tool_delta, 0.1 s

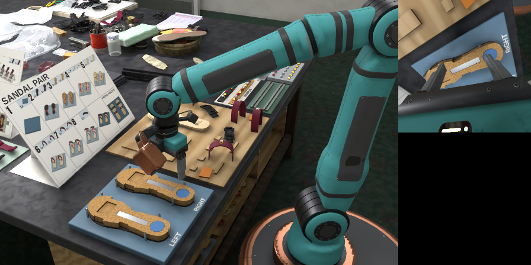R -92 717 905, 1 100 1, 75 0 -66, 85. Camera 805, -1 55 83, 100 1 0

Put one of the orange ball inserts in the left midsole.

R545512497500500547495
